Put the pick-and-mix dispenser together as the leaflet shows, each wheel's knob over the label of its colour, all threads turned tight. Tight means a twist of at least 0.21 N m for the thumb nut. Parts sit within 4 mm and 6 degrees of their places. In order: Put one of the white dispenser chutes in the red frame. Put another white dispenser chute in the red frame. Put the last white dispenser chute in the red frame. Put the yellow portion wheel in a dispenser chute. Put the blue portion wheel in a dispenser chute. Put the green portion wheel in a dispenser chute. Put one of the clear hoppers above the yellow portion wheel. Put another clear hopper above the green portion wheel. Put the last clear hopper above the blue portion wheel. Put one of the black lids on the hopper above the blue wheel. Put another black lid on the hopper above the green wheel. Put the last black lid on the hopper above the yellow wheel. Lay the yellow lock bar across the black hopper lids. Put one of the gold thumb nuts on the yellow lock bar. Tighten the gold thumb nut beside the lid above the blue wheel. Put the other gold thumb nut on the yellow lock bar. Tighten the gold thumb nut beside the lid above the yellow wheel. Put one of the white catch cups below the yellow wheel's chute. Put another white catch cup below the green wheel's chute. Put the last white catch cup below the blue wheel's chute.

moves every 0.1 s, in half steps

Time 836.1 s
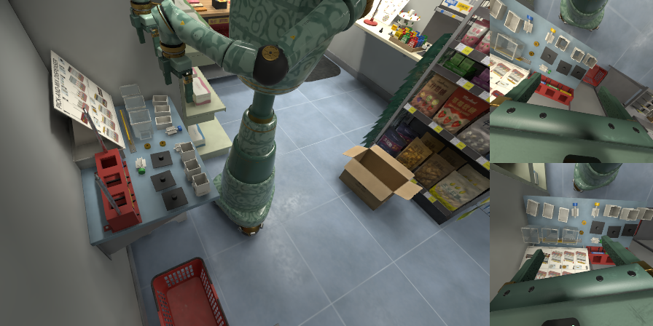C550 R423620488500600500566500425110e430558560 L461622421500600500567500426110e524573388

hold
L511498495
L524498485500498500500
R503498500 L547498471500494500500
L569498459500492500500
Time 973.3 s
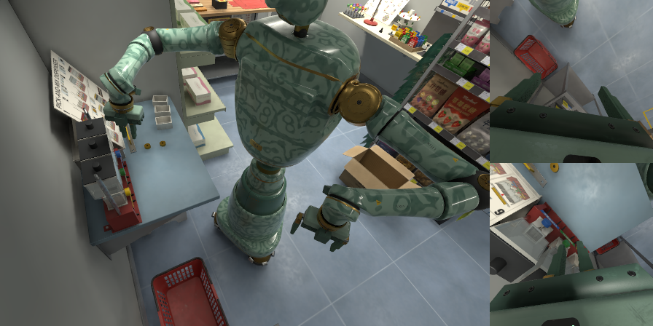C550 R413665412491600498600509499022e430610485 L569668318500600500591500460110e640600323

R452548591500484506500
R451548593500486506500
R452548591500486506500
R451548590500484503500
R451546590500484503500
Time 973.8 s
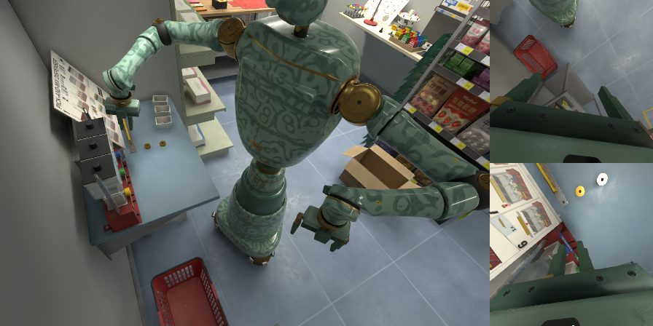C550 R400678436488599496598512513022e436608502 L569668318500600500591500460110e640600323

R449548591500486506500
R452548591500486506500
R453546590500484506500
R451546590499484504500
R451548590499486504500
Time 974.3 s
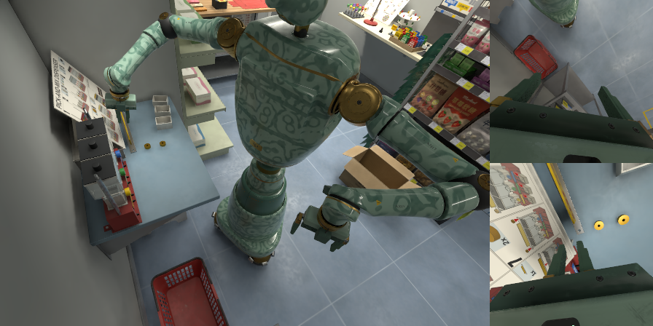C550 R386691460485599494595516526022e440606511 L569668318500600500591500460110e640600323

R452548588500486506500
R453550590500484506500
R455554586500484506500
R461552572500486506500
R471546553500490503500 L500500500
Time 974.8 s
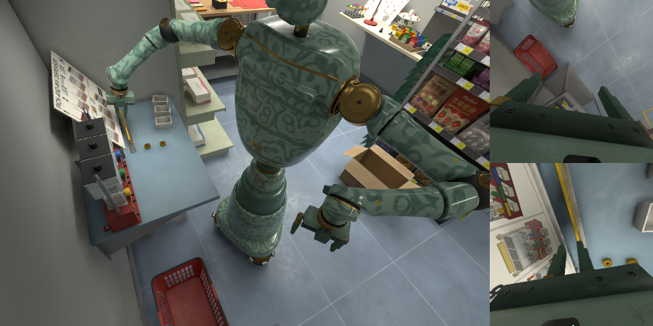C550 R374705482482598491590520539022e441611510 L569668318500600500591500460110e640600323

R483536531500492503500
R493526513
R499514501
R500506500
R501502499500498500500
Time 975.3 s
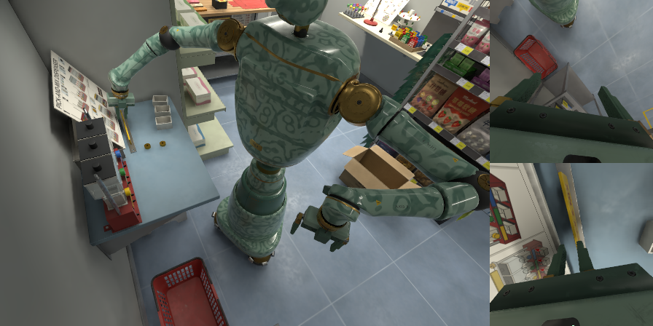C550 R372710487481598490588521542022e440616507 L569668318500600500591500460110e640600323

hold
hold
hold
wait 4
R499514499
R500528497503500500500
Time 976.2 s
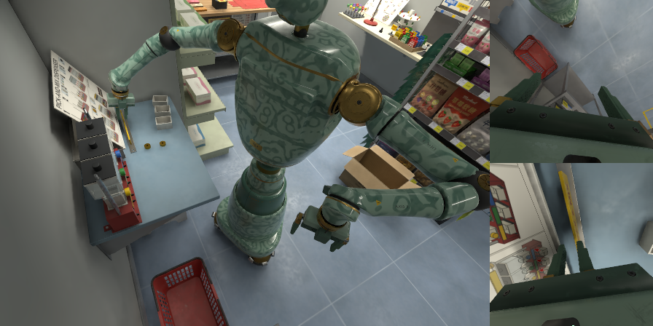C550 R372712487481598490588521543022e440617506 L569668318500600500591500460110e640600323

R501542499
R500546500
R500544500
R499538499
R500530500
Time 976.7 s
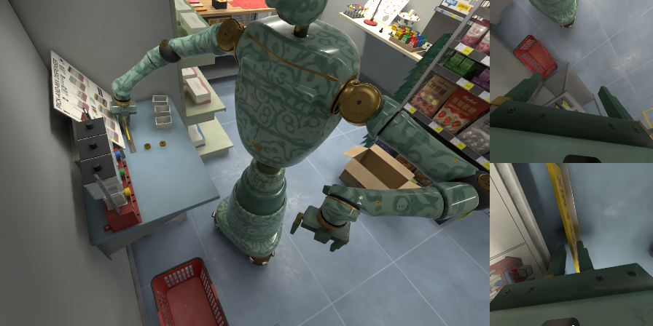C550 R372723486481598491588521543022e441627499 L569668318500600500591500460110e640600323

R500522500
hold
R499502501
hold
R500500500
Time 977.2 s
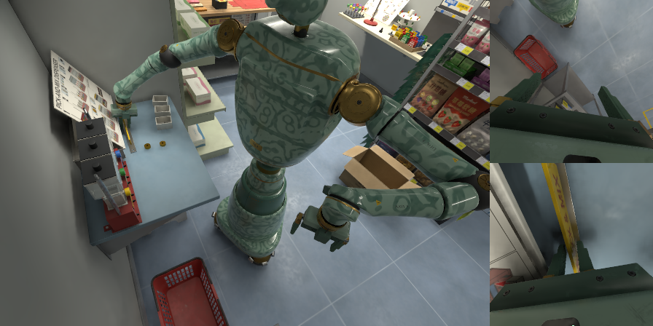C550 R372726486481598491588521543022e441630496 L569668318500600500591500460110e640600323

R500500500500500500479
hold
hold
R501502499
R500498500
R500482500
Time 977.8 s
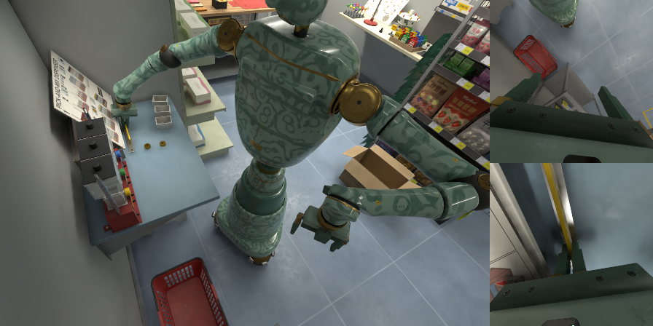C550 R372726486481598491588521543006e441630496 L569668318500600500591500460110e640600323

R503462500
R513446507
R525436512
R545428512500500497500
R562422504500500494500
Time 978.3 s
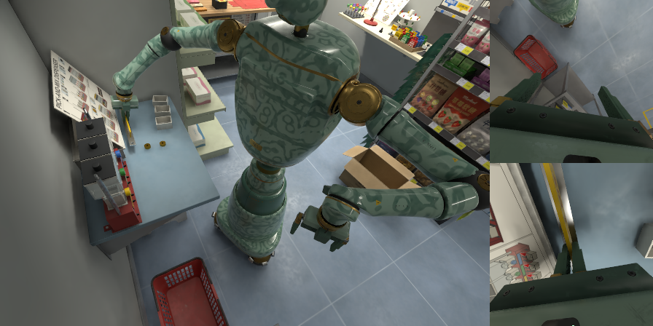C550 R376712488481598492588521543006e442615510 L569668318500600500591500460110e640600323

R565418481502500493500
R556418454502500493500
R539422431502498493500
R530426418502498493500
R523430414502500493500
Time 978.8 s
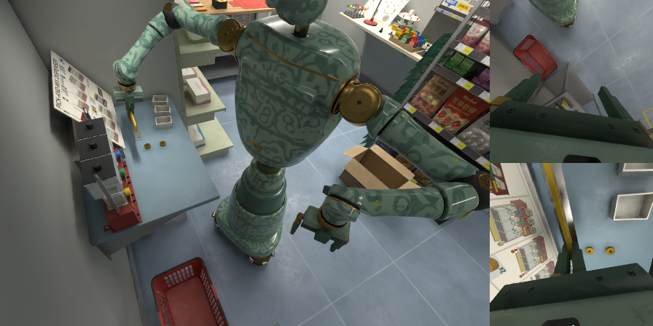C550 R389692475486599494589515544006e444599517 L569668318500600500591500460110e640600323

R520432411
R518432410501500496500
R518432407
R517432408501500496500e478518466
R518432407501500496500
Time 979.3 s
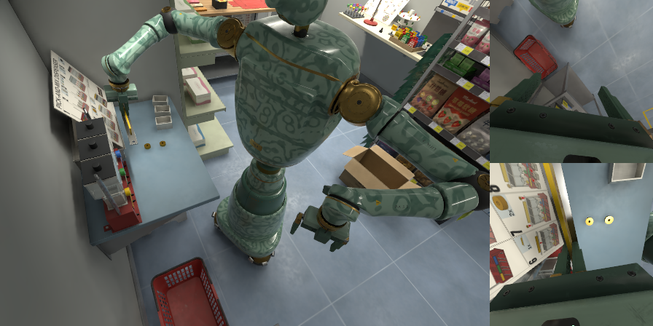C550 R394675452489599495589512543006e440602512 L569668318500600500591500460110e640600323

R518430407501498496500
R520436411501498496500
R518432407500500494500
R518434410
R518434410501500496500
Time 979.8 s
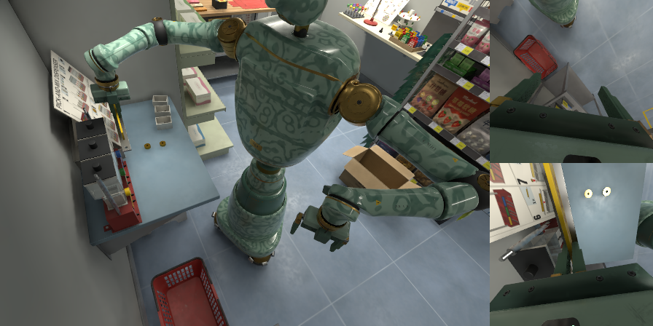C550 R399657428493600496590507543006e433607496 L569668318500600500591500460110e640600323

R518432410
R516432410501500496500
R513438410501500496500
R497444405501500496500
R482456406501500496500
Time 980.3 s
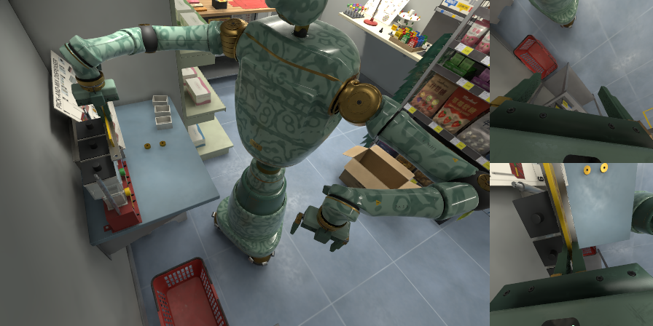C550 R402641404498600498590503544006e427603471 L569668318500600500591500460110e640600323

R464474420
R454492441501500499500
R461504465
R473506484
R487504496
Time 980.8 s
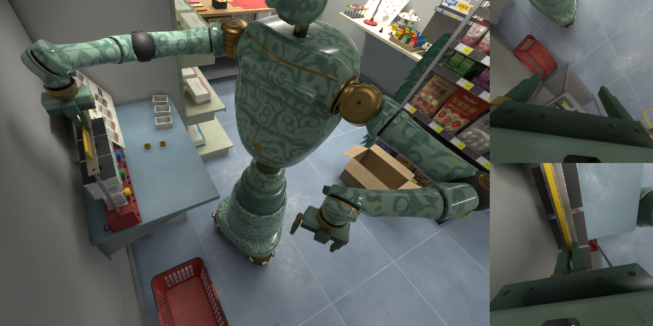C550 R393639390500600500590500544006e429600451 L568668318500600500591500460110e640600323

R496502501
hold
hold
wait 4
R500498503
hold
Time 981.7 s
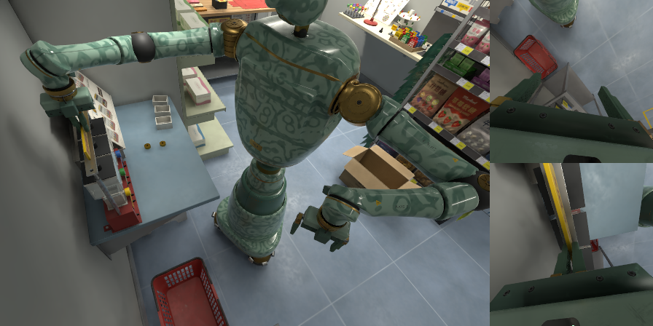C550 R392639390500600500590500544006e429600450 L569668318500600500591500460110e640600323

hold
hold
R504508501
R507518502501502499500
R507522502503504500500
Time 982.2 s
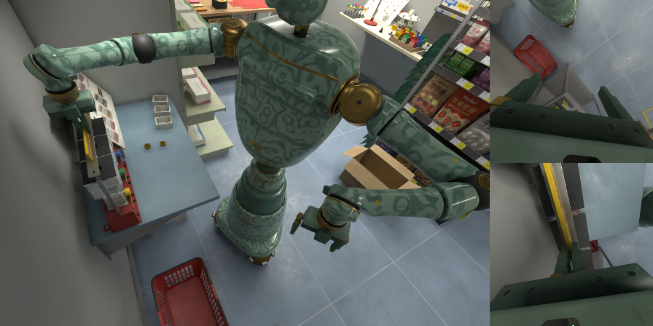C550 R393642390500600500590499543006e429602451 L569668318500600500591500460110e640600323

R503518500
R503518500500500500500
R500518500
R500520500
R500518500
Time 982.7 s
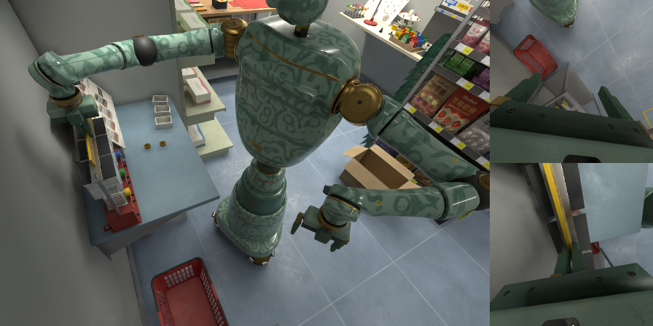C550 R393645390499600502591500542006e429604451 L569668318500600500591500460110e640600323

R501520501
hold
hold
R500506500497500494500
R499492501
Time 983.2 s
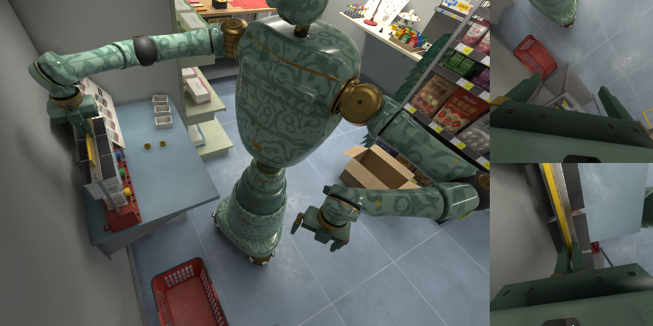C550 R393645390500600501591499542006e429604451 L569668318500600500591500460110e640600323

R499482501496500496500
R499476501494500497500
R501482501
R501490501
R500496500
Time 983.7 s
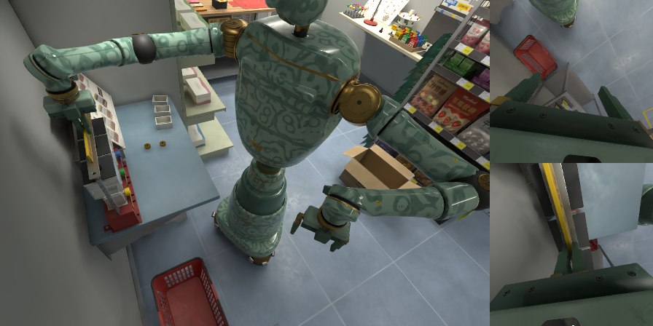C550 R393642390502600499591499542006e429602451 L569668318500600500591500460110e640600323

hold
hold
hold
R500508500497500500500
R499518499496498499500
R499520499
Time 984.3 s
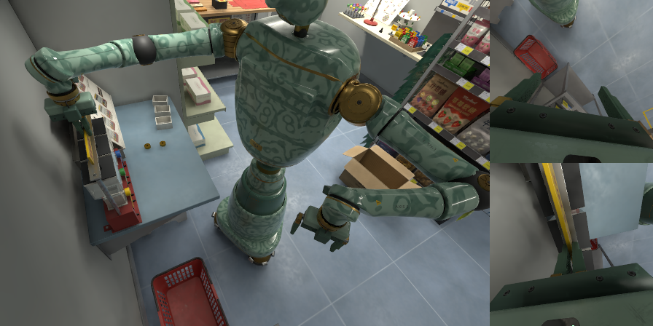C550 R393644390502600498590499543006e429603452 L569668318500600500591500460110e640600323

R500518497497498500500
R500518500
R500518503499500499500
hold
hold
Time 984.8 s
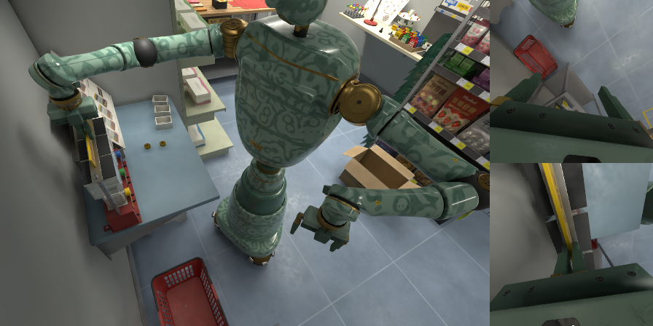C550 R393648390503600496590499544006e429606452 L569668318500600500591500460110e640600323

R500500500
hold
R500502500501500501520
hold
hold
hold
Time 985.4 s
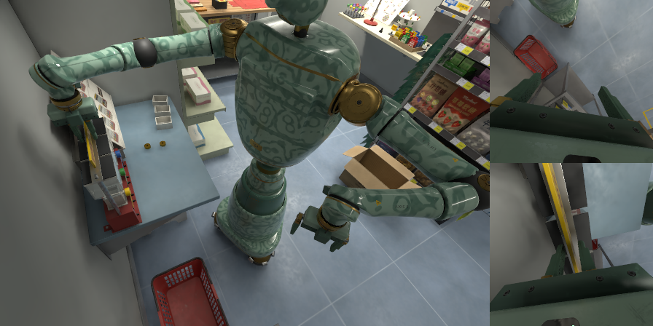C550 R393648389503600497590499544026e429606452 L569668318500600500591500460110e640600323

R501496501
R500482503
R500464503
R504450504
R514446512500498500500
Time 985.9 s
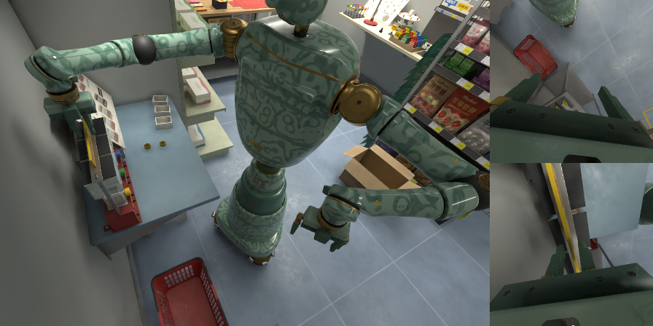C550 R393642390502600497590499544026e429602452 L569668318500600500591500460110e640600323

R535452525500494500500
R555470542500490500528
R556506563501486499500
R545540578501484499500
R528564581501484499500
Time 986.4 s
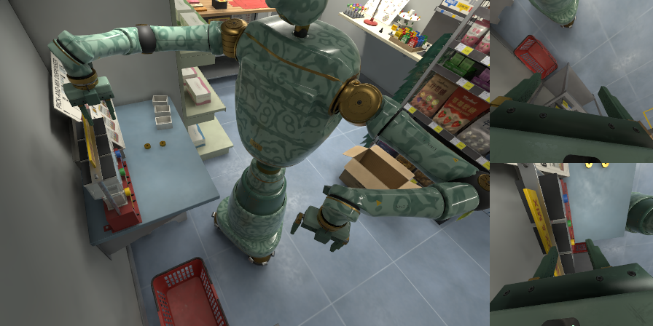C550 R404639402501600497585501552054e427602470 L569668318500600500591500460110e640600323

R516576577501486499500
R507580574501486499500
R503580572501486499500
R500580572503486500500
R500580572501488501500
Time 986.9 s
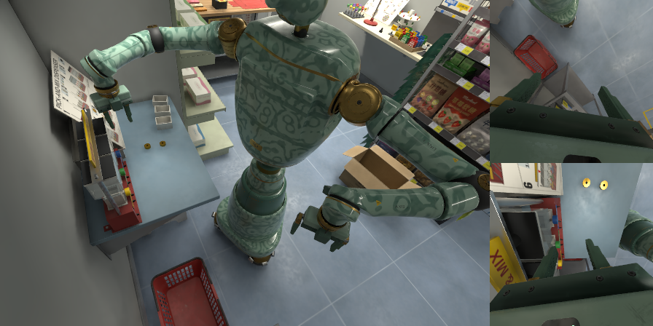C550 R406660421502600498578500562054e431610489 L569668318500600500591500460110e640600323

R502580571500488500500
R500580569500488500500
R500580569501488501500
R500580572501488501500
R500580569501488501500
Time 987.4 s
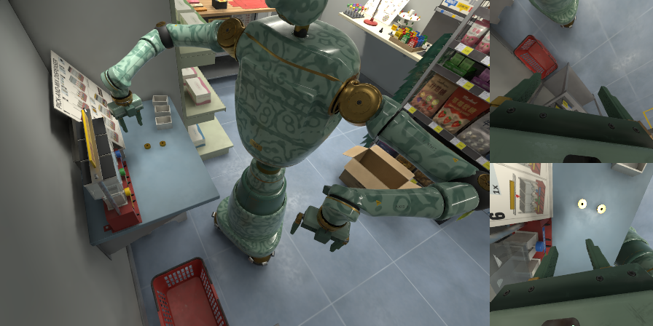C550 R406681440501600499571500571054e437612504 L569668318500600500591500460110e640600323

R500582566500488503500
R500588561500486503500
R501590552500486500500
R499596542500488500500
R501596533501488501500
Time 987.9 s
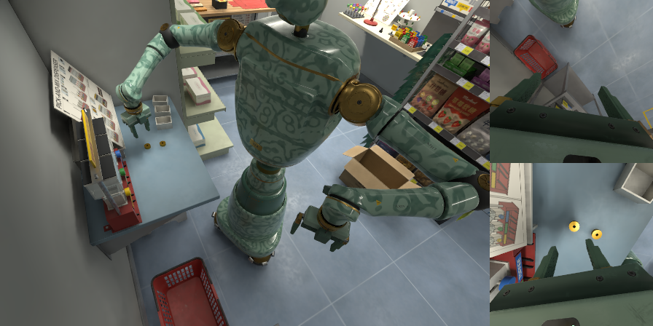C550 R405705455501600500562500579054e441616508 L569668318500600500591500460110e640600323

R501582521500490503500
R503568511500492503500
R501544504501494501500
R500526500
R499512499
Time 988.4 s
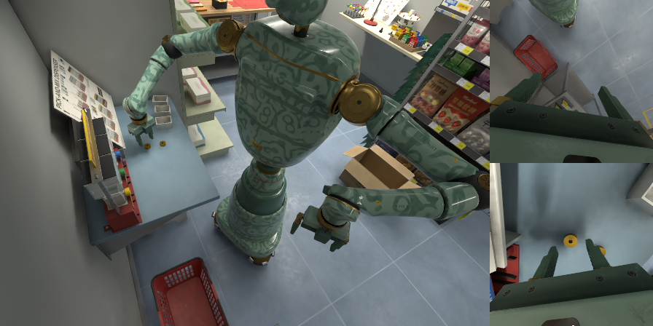C550 R406721458500600501556500583054e442624504 L569668318500600500591500460110e640600323

R500506500
hold
hold
hold
R500510500497500500500
R499524499
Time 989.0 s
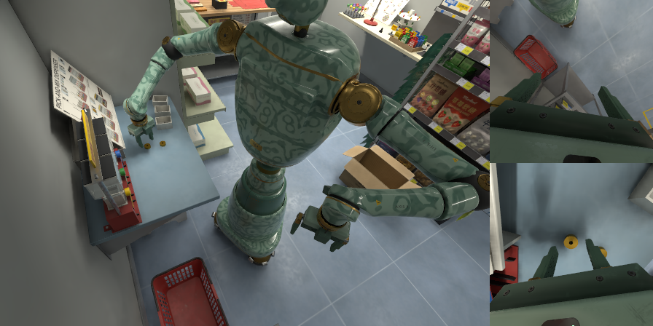C550 R405722458499600500556500583054e442625504 L569668318500600500591500460110e640600323

R500532500
R500530500
R500526500
R501518499
R500510500500498500500
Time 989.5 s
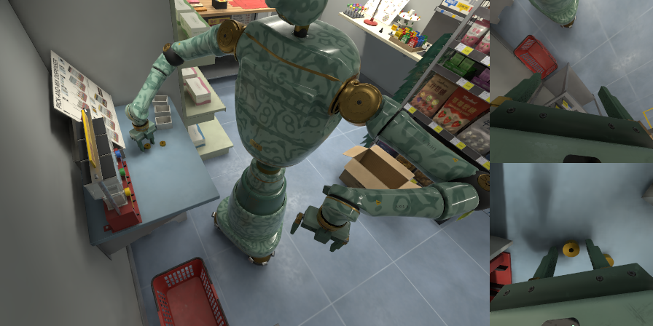C550 R405730458500600500556500583054e443630501 L569668318500600500591500460110e640600323

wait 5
R500498500
hold
hold
hold
R500500500500500500460
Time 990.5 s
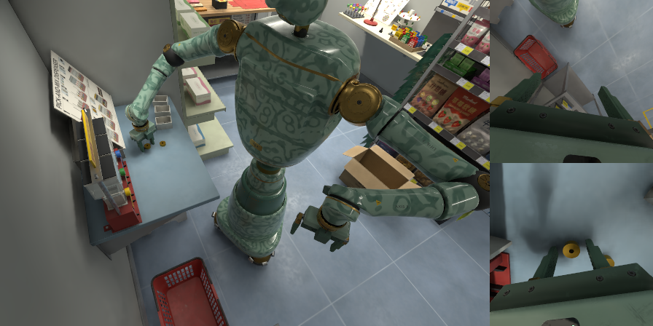C550 R405730458500600500555500583054e443630500 L569668318500600500591500460110e640600323

R500500500500500500460
R500498500500500500463
R500498500
R500488500
R500472500
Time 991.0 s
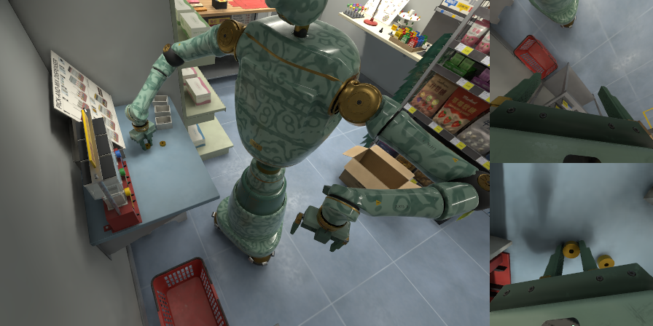C550 R405729458500600500555500583029e443630501 L569668318500600500591500460110e640600323

R497448497
R493424490
R490408481
R483398474
R481394469
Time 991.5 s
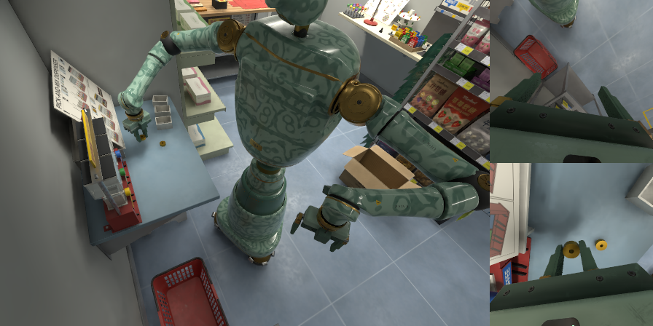C550 R403710454499600500555501583029e441619505 L569668318500600500591500460110e640600323

R479392467
R479392467
R479394467
R478392466
R478392466501502499500
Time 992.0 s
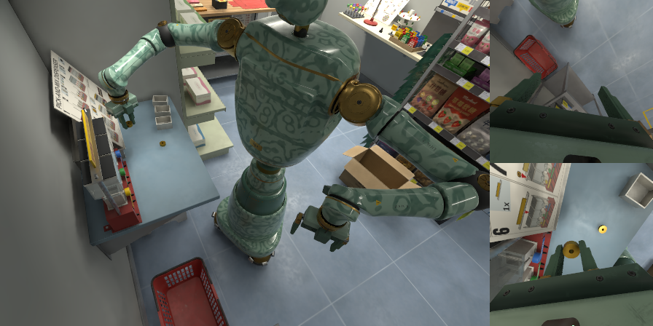C550 R397682446500600499555501583029e438612504 L569668318500600500591500460110e640600323

R479392467
R479392467
R476394467
R472396466
R464402463
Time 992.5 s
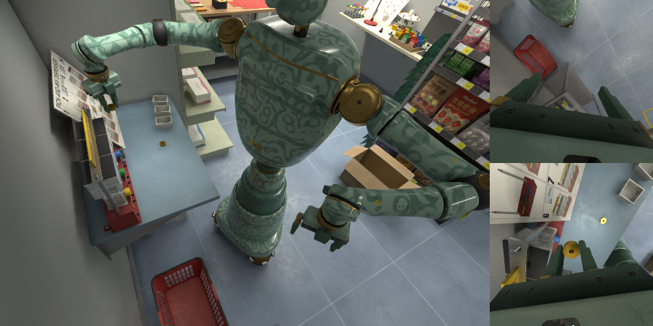C550 R391654437500600500556500583029e433607496 L569668318500600500591500460110e640600323

R454410458
R444426457
R440450461
R448474470
R464490480
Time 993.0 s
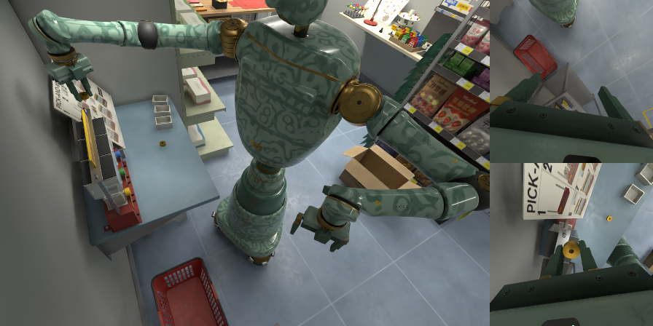C550 R378637427502600500556499583029e427602475 L569668318500600500591500460110e640600323

R479498490
R492500497
hold
hold
R500500500
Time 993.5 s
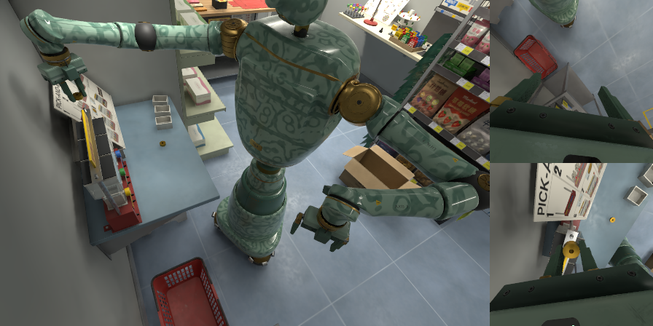C550 R375637425500600500556500583029e427602472 L569668318500600500591500460110e640600323

hold
hold
hold
R500512503
R500526503
R500536503
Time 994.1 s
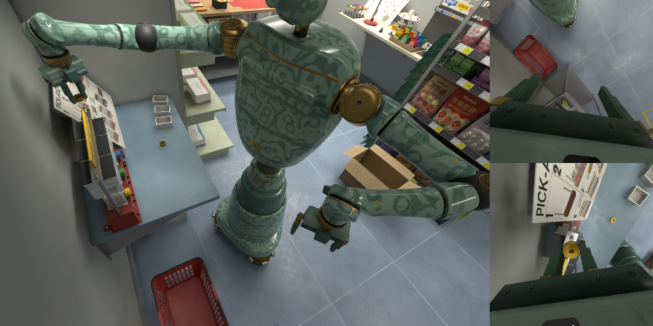C550 R375640426501600500556500583029e427603472 L569668318500600500591500460110e640600323

R500536500
R501530501
R501522501
R501516501
R500512500
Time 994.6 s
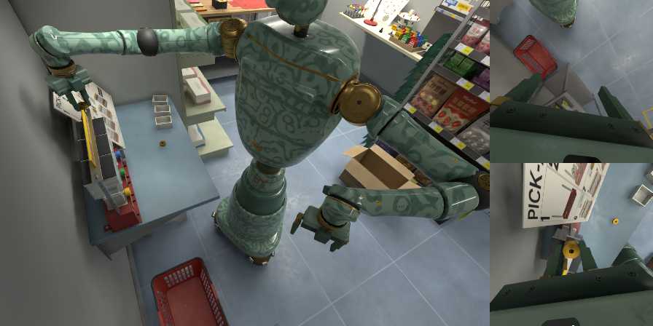C550 R375647426501600500556500583029e428607473 L569668318500600500591500460110e640600323

hold
hold
hold
R501504501
R501510501500506500500
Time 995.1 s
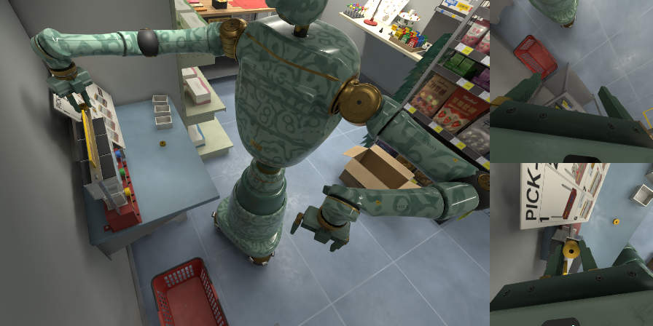C550 R375649426501600500557500582029e428607473 L569668318500600500591500460110e640600323

R500508500500542500500
R499502501500580500500
R499502501500600500500
R499502501501604499500
R499502501501604499500
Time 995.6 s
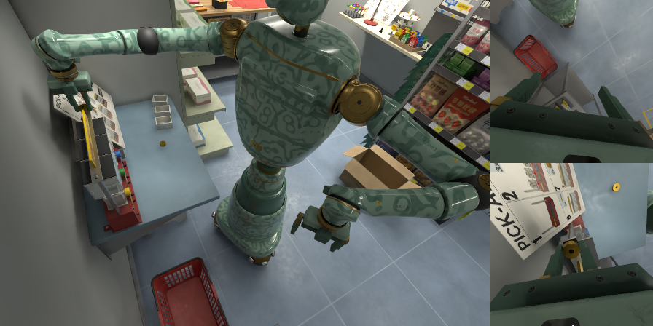C550 R375649426501600500598499522029e428606474 L569668318500600500591500460110e640600323

R499502501501604501500
R499502501501606501500
R499502501501604499500
R499502501500604500500
R499502501500604500500
